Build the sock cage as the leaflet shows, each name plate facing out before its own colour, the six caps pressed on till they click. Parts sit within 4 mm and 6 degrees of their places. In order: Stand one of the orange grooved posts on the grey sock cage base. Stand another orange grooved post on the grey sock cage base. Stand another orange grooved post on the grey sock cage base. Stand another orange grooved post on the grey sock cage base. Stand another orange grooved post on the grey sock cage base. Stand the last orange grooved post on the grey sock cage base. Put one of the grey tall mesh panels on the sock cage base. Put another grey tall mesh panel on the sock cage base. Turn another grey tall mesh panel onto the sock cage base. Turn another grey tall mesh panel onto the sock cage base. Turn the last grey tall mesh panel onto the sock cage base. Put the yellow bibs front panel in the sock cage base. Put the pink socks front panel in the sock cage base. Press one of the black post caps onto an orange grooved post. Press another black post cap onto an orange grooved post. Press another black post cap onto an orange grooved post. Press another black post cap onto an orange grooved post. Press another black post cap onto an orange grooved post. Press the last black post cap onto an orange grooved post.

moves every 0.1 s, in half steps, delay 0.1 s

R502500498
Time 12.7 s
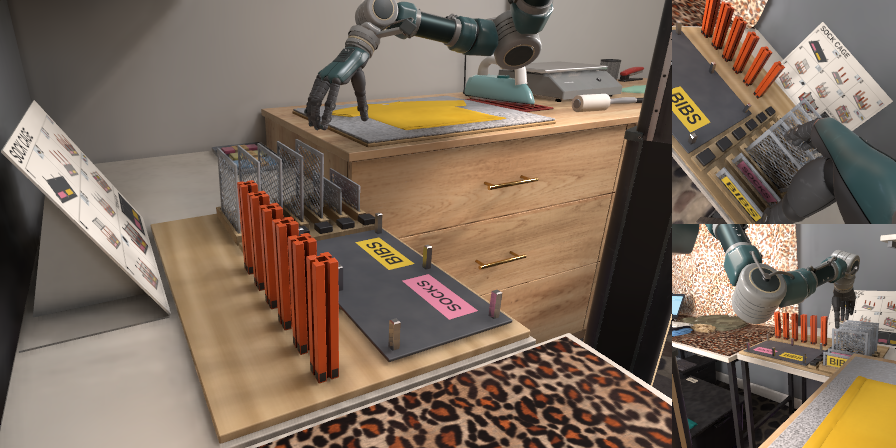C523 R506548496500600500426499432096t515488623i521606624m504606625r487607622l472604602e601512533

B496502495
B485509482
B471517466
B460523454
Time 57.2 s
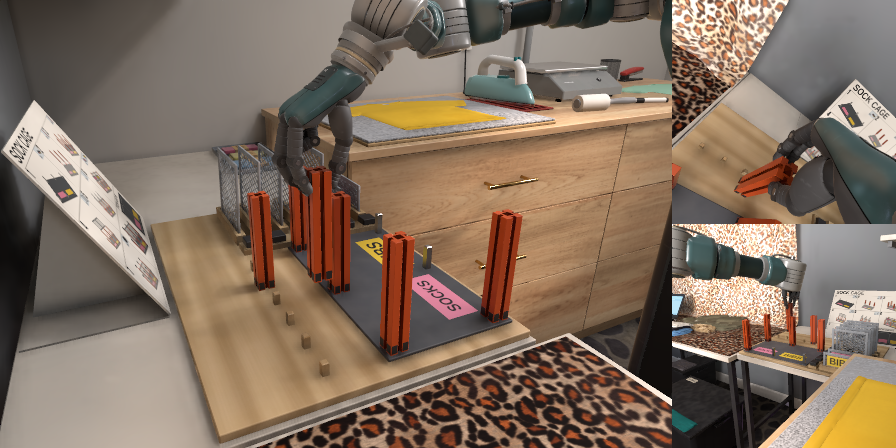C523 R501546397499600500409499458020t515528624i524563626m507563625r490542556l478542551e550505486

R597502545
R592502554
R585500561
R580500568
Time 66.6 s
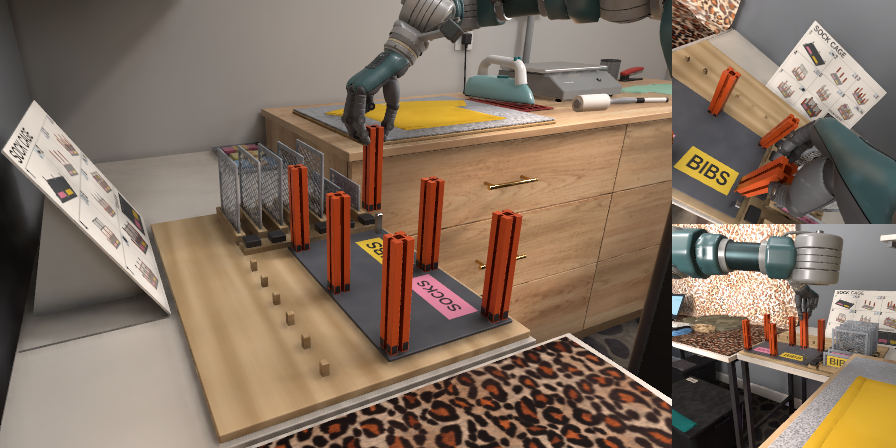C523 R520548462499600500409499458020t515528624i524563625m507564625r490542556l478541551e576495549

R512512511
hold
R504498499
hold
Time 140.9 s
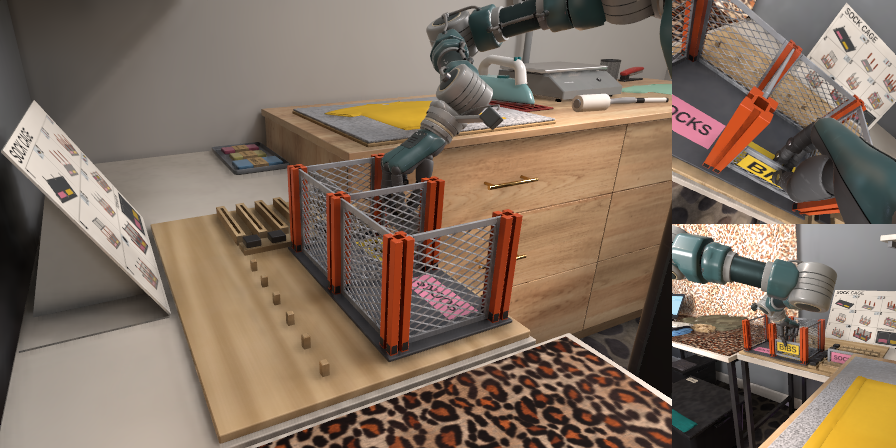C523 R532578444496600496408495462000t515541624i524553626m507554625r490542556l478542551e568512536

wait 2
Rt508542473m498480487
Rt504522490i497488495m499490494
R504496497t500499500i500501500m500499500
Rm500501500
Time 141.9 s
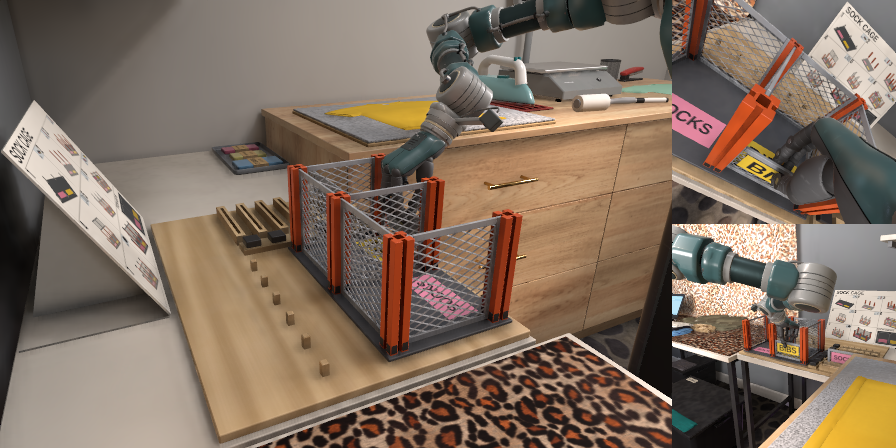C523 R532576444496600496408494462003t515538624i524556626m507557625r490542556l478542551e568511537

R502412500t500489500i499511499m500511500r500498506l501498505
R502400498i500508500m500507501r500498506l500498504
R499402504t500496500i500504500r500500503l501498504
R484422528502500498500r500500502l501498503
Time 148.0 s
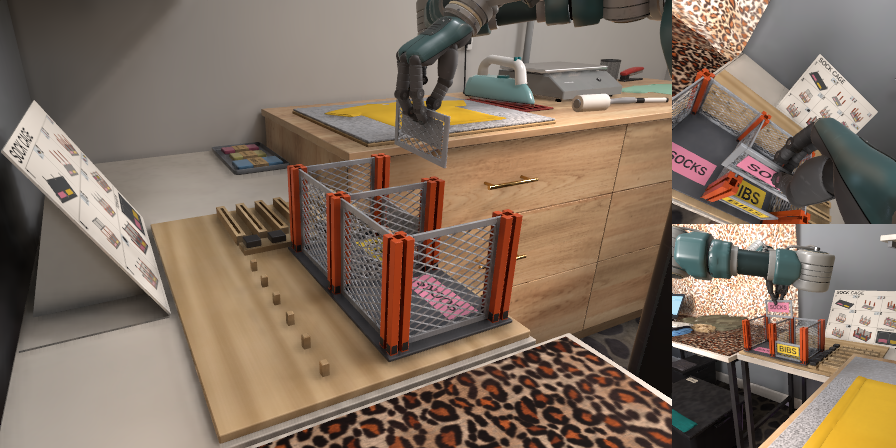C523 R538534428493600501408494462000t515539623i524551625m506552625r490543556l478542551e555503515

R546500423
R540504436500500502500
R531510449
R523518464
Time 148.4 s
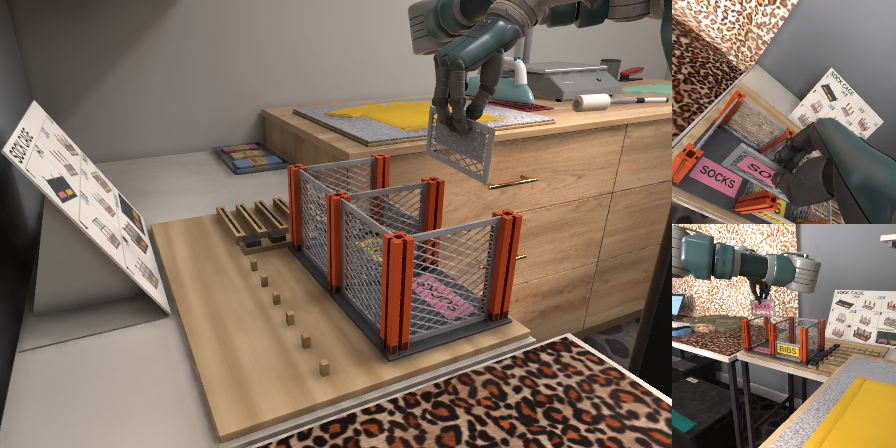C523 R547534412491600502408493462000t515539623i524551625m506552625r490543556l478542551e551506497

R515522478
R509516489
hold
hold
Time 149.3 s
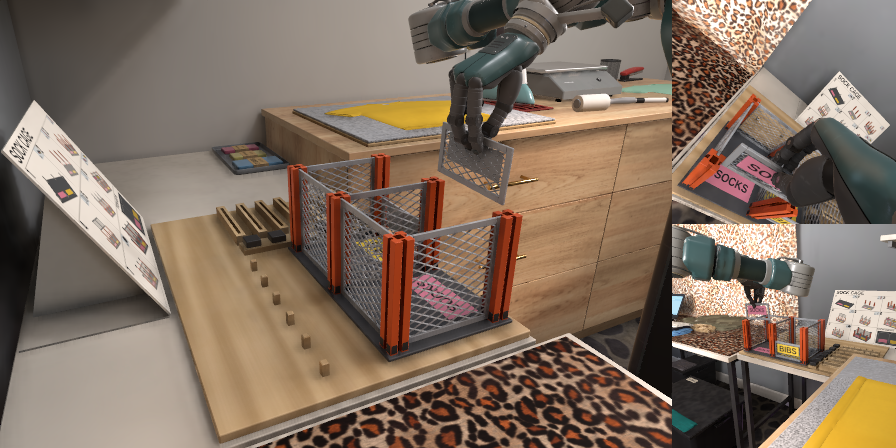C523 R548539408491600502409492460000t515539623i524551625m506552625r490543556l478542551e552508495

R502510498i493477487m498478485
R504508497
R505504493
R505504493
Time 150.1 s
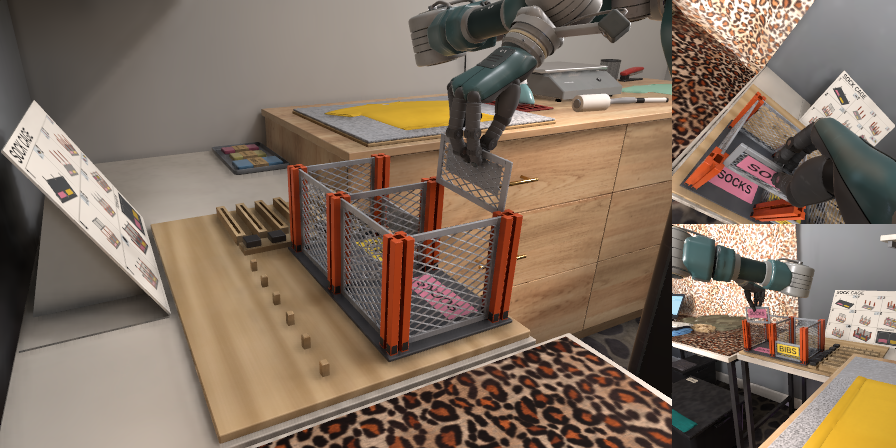C523 R549543407491600502409493460000t515539623i524551625m506552625r490543556l478542551e552509495

hold
hold
R502512502496498499500
R501526504494498497500
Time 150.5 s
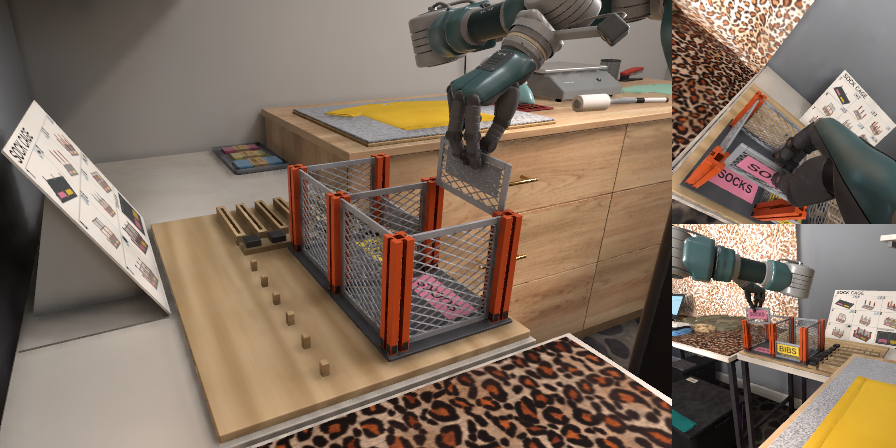C523 R549544407492600501409493459000t515539623i524551625m506552625r490543556l478542551e552510496

R499540504494500497500
R499552504494500499500
R500570502496500499500
R502584500e514532512
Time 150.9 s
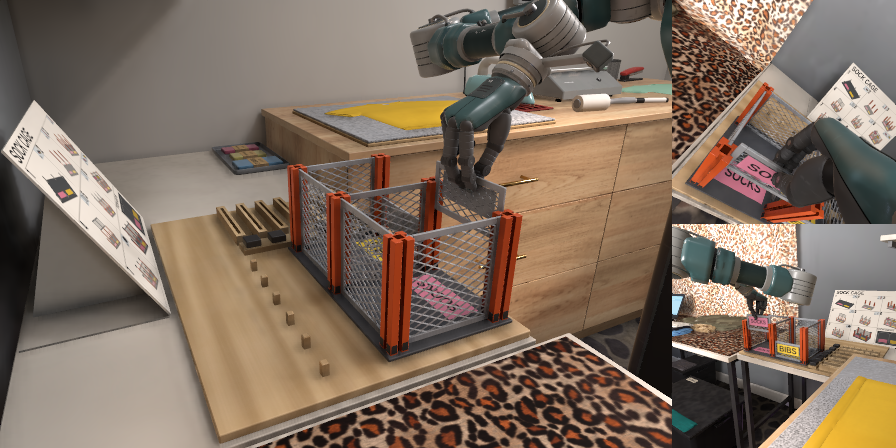C523 R548556408494600497409493459000t515539623i524551625m506552625r490543556l478542551e554516501

R504588499e513532508
R504584499e515534506
R504566499e513528504
R502548500e508518503
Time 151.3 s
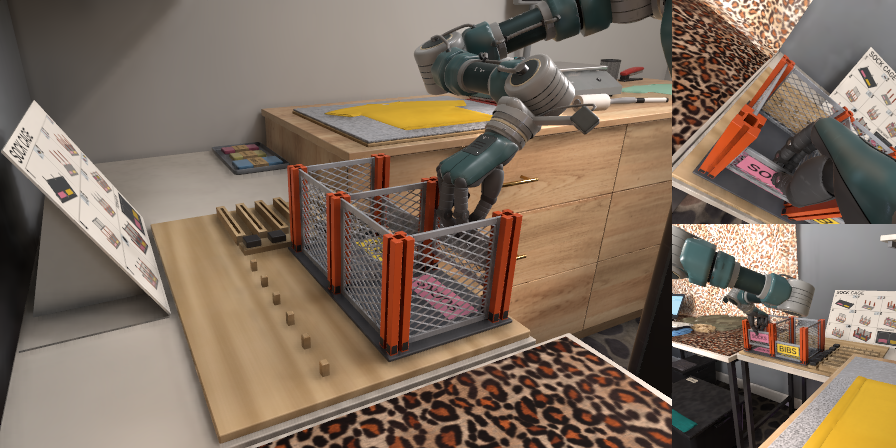C523 R548574408494600497409493459000t515539623i524551625m506552625r490543556l478542551e557523502

R502532500
R502520500
R504510499
hold
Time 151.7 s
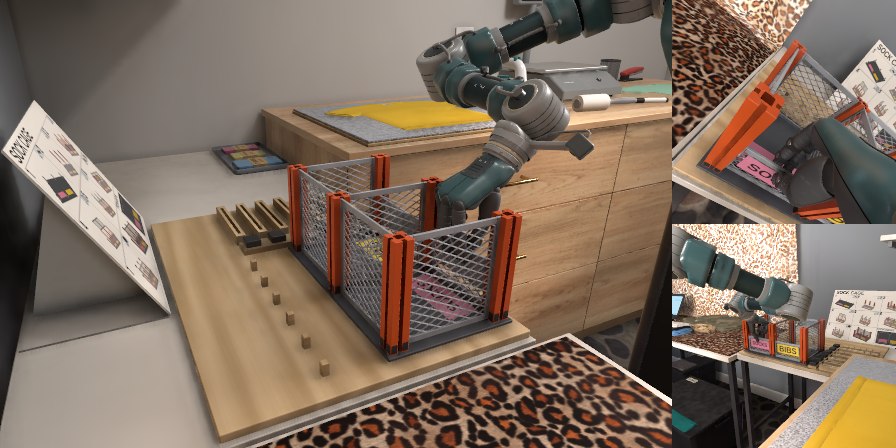C523 R548579408494600496409493459000t515539623i524551625m506552625r490543556l478542551e558525502

hold
R502500498t503523490i496488494m499488493
R502498498t499500500i500499500m500499500
Rt500499500i501501500m500501500
R502494500t500499500i501501500m500501500
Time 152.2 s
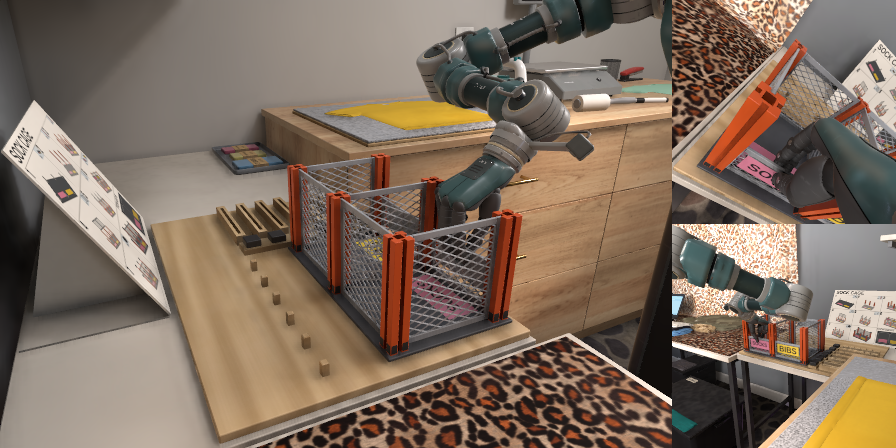C523 R548579408494600496409493459000t515537624i523552625m507553625r490543556l478542551e558525501

R502484500t500499499i500502499m499502499
R502468500t500498499i500503499m499502499
R504442499t500492500i500510500m499510500r500499504l500499503
R504420499t500487501i500515501m500514501
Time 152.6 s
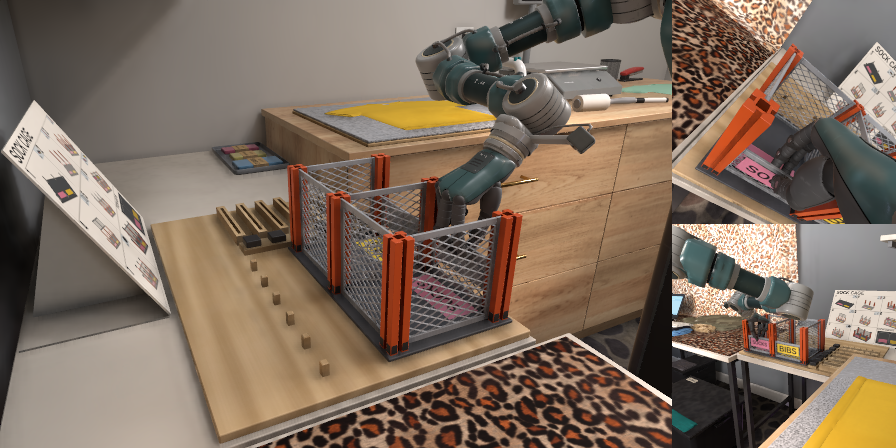C523 R548574408494600496409493460005t515535623i524555624m506555625r490543556l478542551e557523502

R502406500t500490501m500513501r500498507l501498506e483458496
R500404500l500499504e481452497
R491410505r499501503l500500503
R482424513i500501500r500500502l500500502
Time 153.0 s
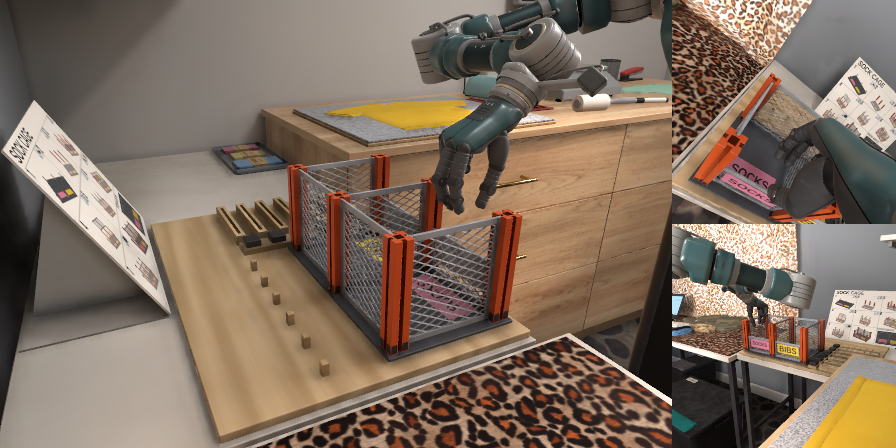C523 R548554408494600496409493459030t515524624i524569626m506570626r490541563l478540557e554514501

R476450515r500500502
R478476513
R487492508r500499501l501500501
Rr500499501
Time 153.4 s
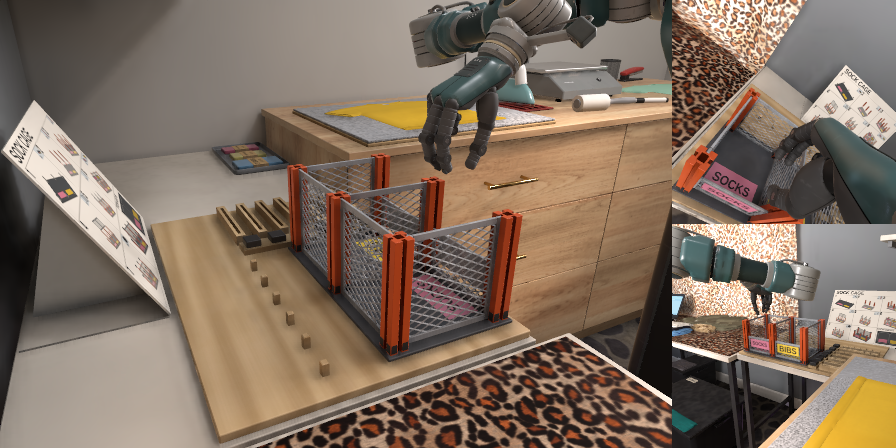C523 R542545411494600496409493460031t515524624i524570626m506570626r490541565l478540558e553510504

hold
Rl500499501
hold
R502500500t500496501i499505501m500496497
Rt500486502i497517502m499483486
Rt500474501i496528500m499477470
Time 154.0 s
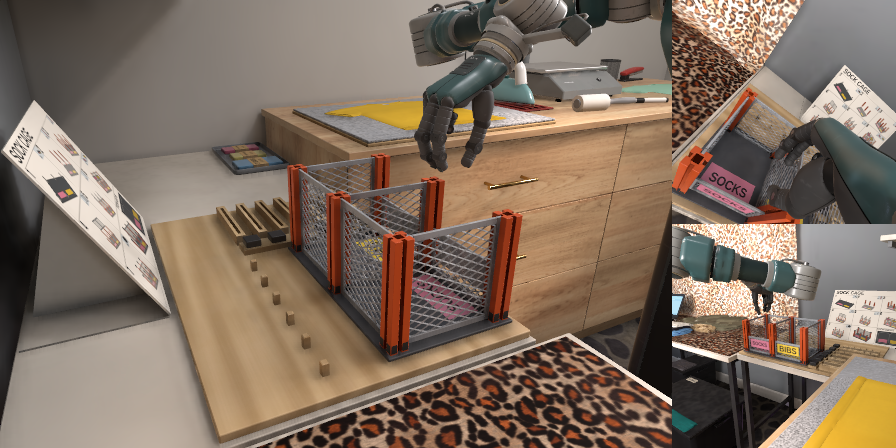C523 R542545411494600496409493460034t514521625i523573626m506567624r490540566l479539560e553510504

Rt501470498i495529497m500481461
Rt501478497i494519496m501490468
hold
Rm501498493
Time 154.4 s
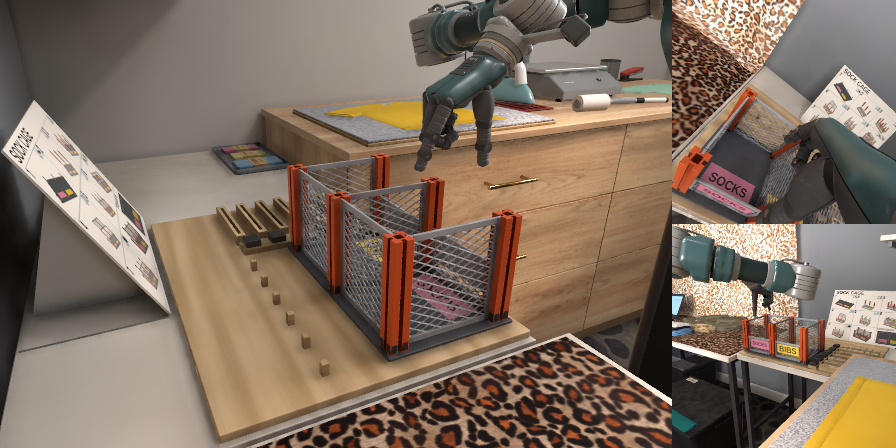C523 R542545411494600496409493460069t515490624i517605624m506544581r490540566l479539560e553510504

Rm500500495
R500498500t500502501i500492502
R489498508t500508501i500487502m500501498
R472498516498500500500t500511501i500484501
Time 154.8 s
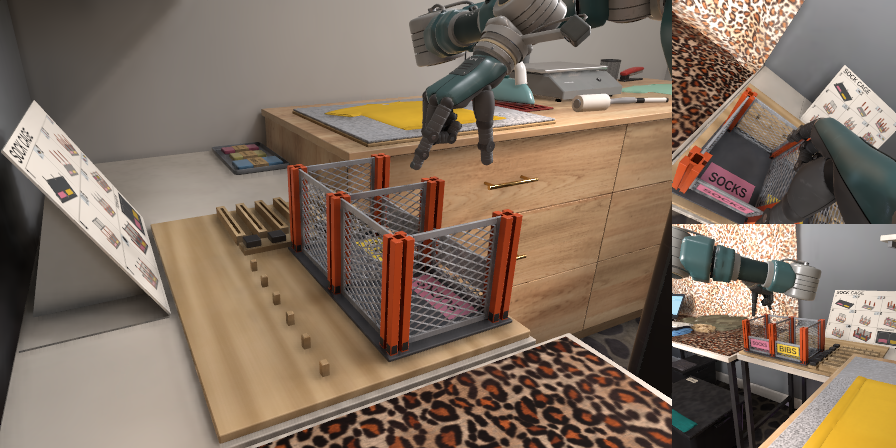C523 R542545411494600497409493459068t515489623i515601625m506543575r490540566l479539560e553510505

R446500530495500497500t500513501i500488500
R423500543495500495500i500489500
R412500548495500497500i500488500e516482558
R410500549495498497500t500503498i500488500e515480550
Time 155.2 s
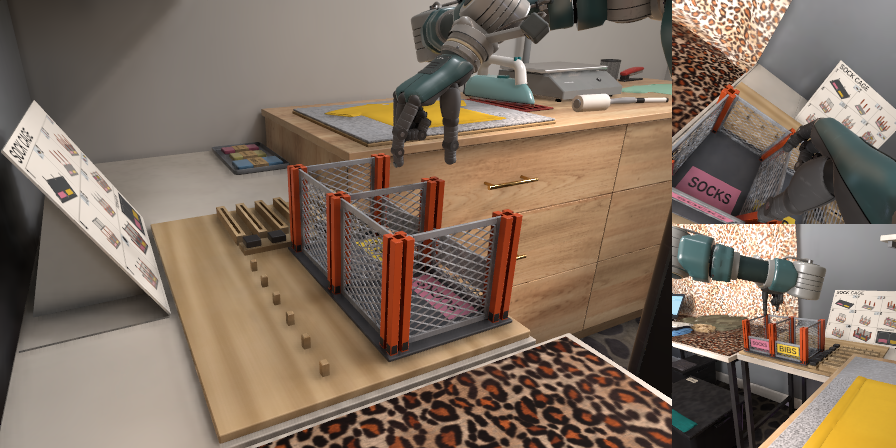C523 R528545419496600494409494460045t515504626i515584626m506544574r490540566l479539560e556507516

R410500549493498495500t500508499i500489500e514484542
R408500549493500495500t500510500i500495500
R408498549494500497500t499511500i499496500
R410498549495500497500t499511500
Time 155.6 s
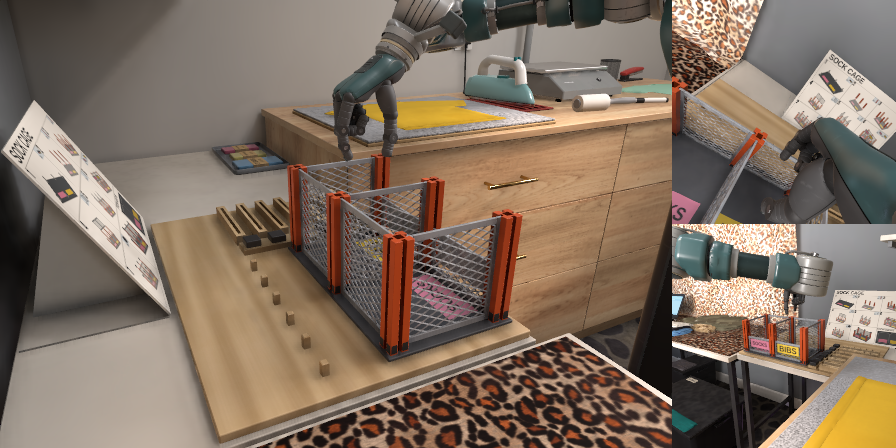C523 R507545429500599490409496459031t515512625i516572626m506544574r490540566l479539560e559505523

R410500551495500497500t500502500i500498500
R408500549494498497500t501510498i502487497m500500498r500500499l500501499
R410500549494498497500t500501500i500499500m500500499r499500500l501500500
R410500549495500497500t500504499i500498499r500501500
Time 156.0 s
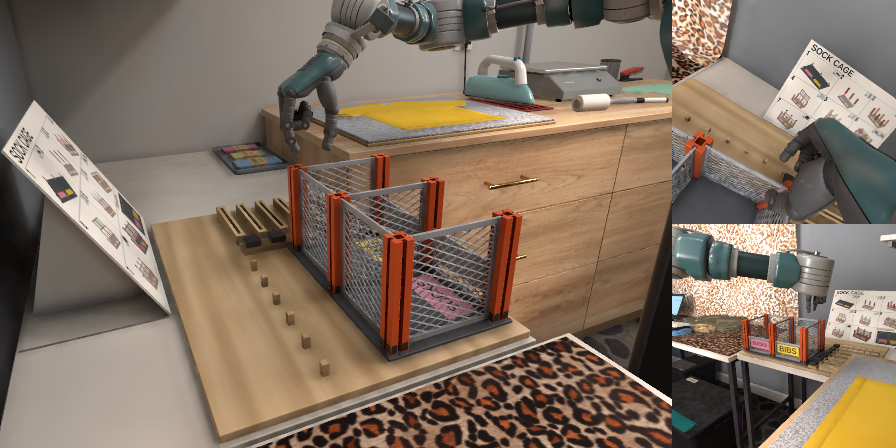C523 R487546440504599486409498458017t515522624i516564624m506544573r490540565l478539559e558504522

R410506549495500497500t500501501i499507501m500500501r500500501
R413516546493500495500
R436546535e483510452
R461578522
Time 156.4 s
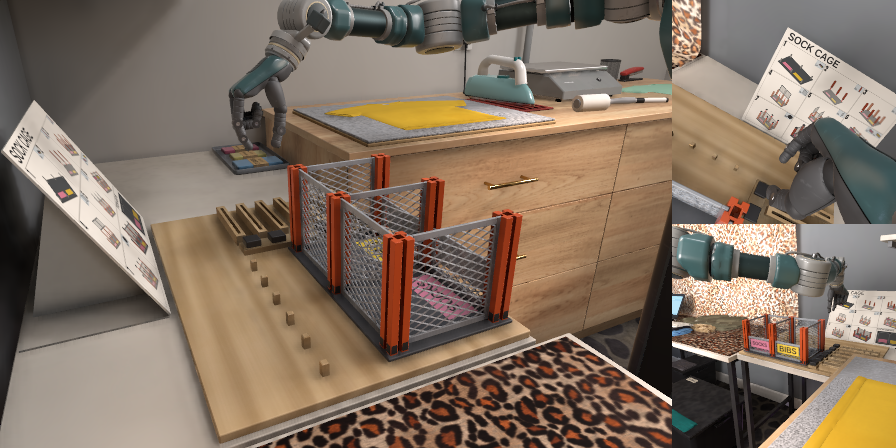C523 R467549450509598481409500458019t515523625i515570625m506544574r490540566l479539560e555506513

R483596508
R498602500
R506602497
R506596497
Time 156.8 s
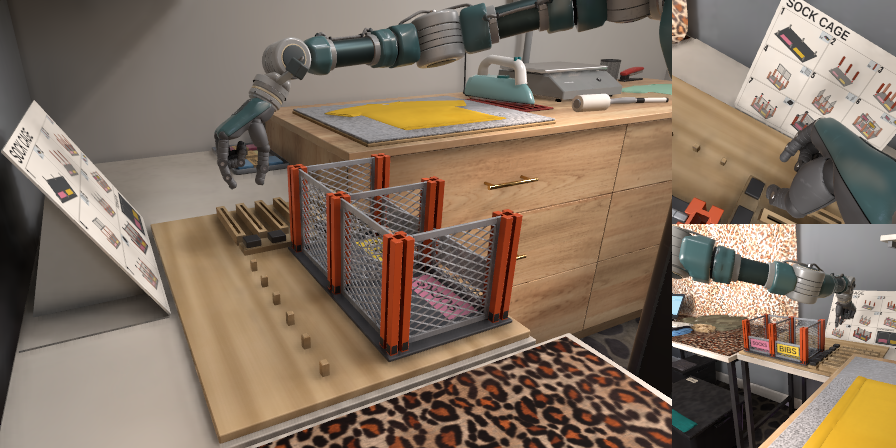C523 R463570452509598482409500458019t515524625i515571625m506544574r490540566l479539560e555515507

R506572497
R504544497
R504520499
hold
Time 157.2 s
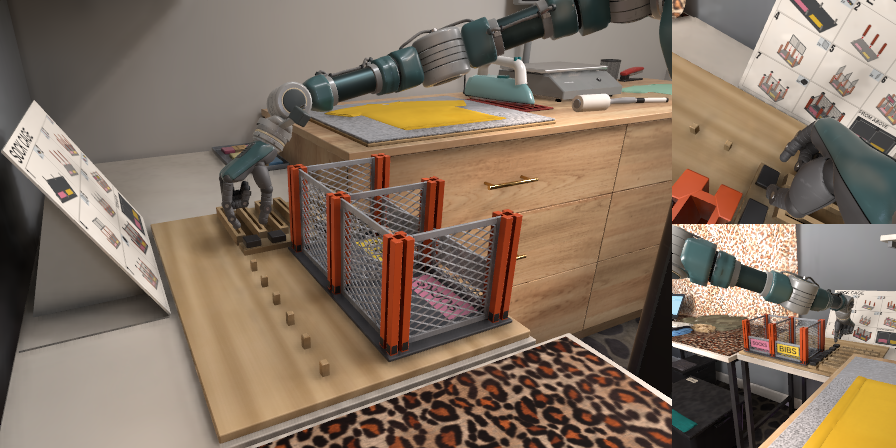C523 R463584451508598482409500458019t515524625i515571625m506544574r490540566l479539560e556520502

hold
hold
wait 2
R506494499
hold
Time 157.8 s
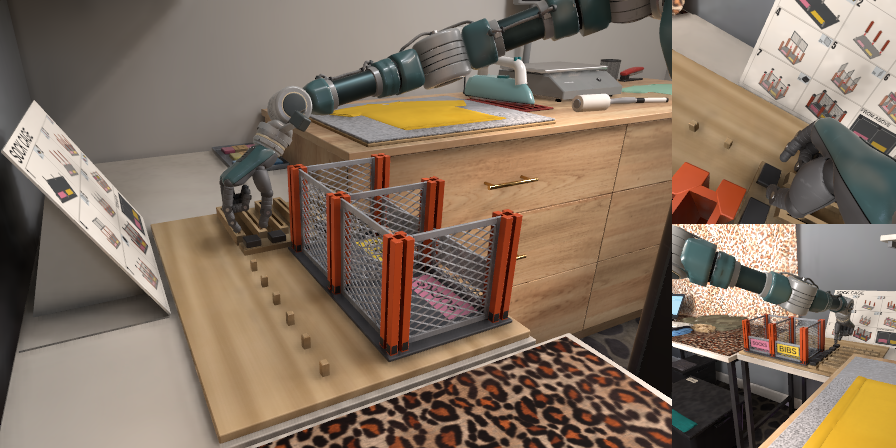C523 R463584451508598482409500458019t515524625i515571625m506544574r490540566l479539560e556520502

hold
hold
R506510497
R505522493
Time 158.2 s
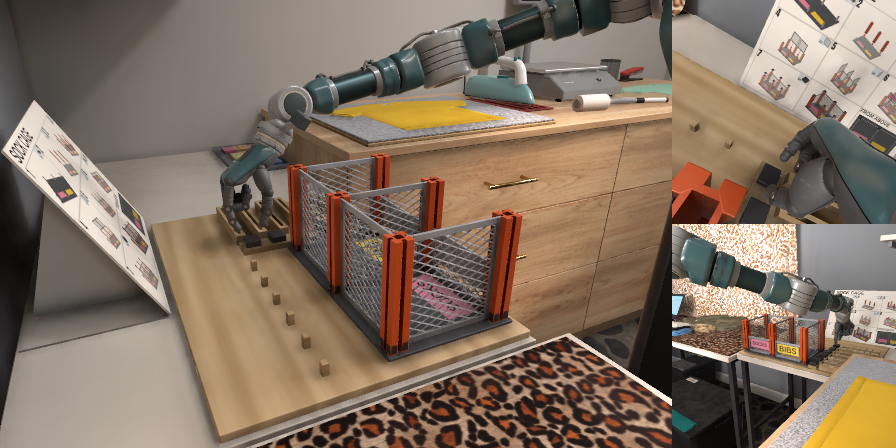C523 R463585451508598482409500458019t515524625i515571625m506544574r490540566l479539560e556520502

R507528491
R507526493
R506514497
hold
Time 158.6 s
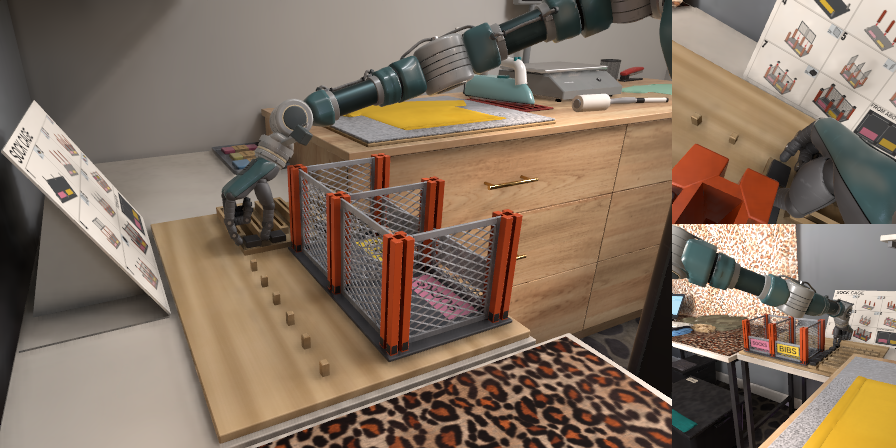C523 R464591450508598482409500458019t515523625i515571625m506544574r490540566l479539560e556522498

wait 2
Rt500507500i500495500
hold
Rt500506500i500495500
Rt500506498i500495499
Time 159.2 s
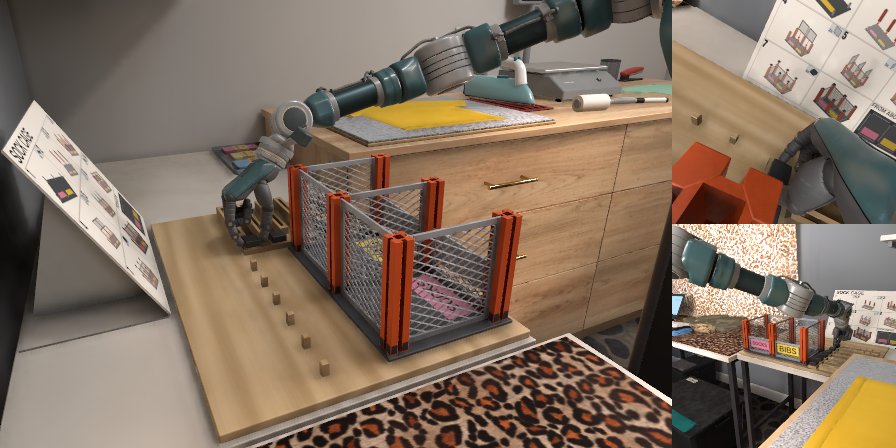C523 R464591450508598482409500458013t515527625i515568626m506544574r490540566l479539560e556522498

Rt501518494i502483495m500500498r500500498l500500498
Rt503530488i505471488m500500497r500500497l500500497
Rt504533486i506468486m500500497r500500497
Ri504468486m500500497r500500497l501500497
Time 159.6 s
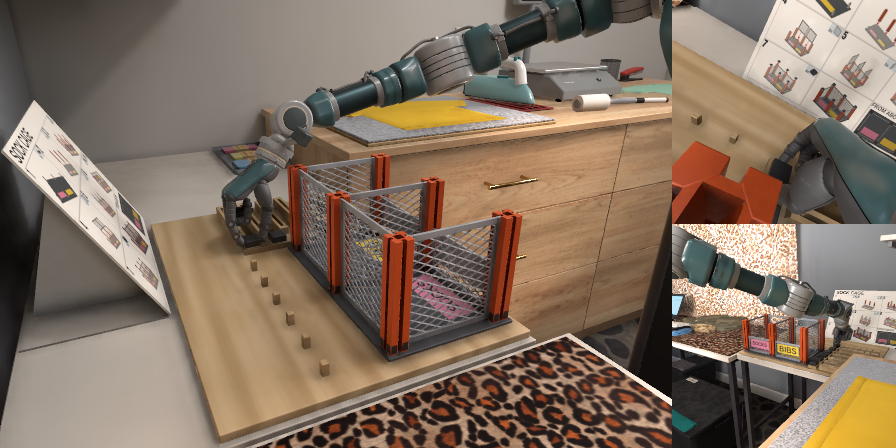C523 R464591450508598482409500458010t515530624i519566625m506544572r490540564l479539558e556522498

R504488497m500500497r500500497
R504474499m500500497r500500497l501501497
R504450501i506469487m500500497r500500497
R504424501e492466533
